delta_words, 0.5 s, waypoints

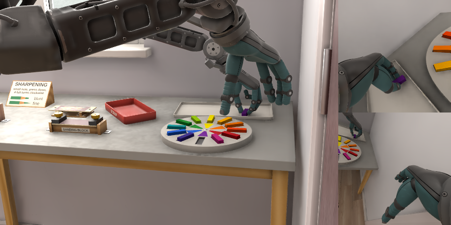R 137 212 727, 0 100 -1, 85 0 53, 96, tips 15 -12 123, 21 106 124, 4 106 125, -13 107 122. L 233 404 1310, 0 100 1, -93 0 37, 13, tips 15 -31 125, 24 -59 126, 6 -59 125, -10 -41 66. Base. Camera 428, -1 30 96, 100 4 0

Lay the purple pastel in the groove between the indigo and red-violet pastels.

R right 0 L left 1 up 11 near 2 close 13t500492498i499501499m500504499r500500495 B500500500
